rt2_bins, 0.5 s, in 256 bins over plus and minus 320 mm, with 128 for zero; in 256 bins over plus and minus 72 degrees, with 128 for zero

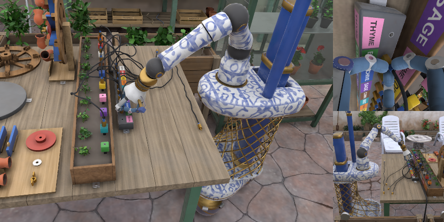R 615 172 52, 48 -17 -86, 81 -29 51, 8, tips 0 -9 129, 12 7 132, -12 7 132. Base. Camera 697 1093 805, -22 -75 -63, -97 21 9

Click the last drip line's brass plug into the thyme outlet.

0 121 131 136 128 128 128 208 128 125 129 132 130 130 124 130 130 128 128 128
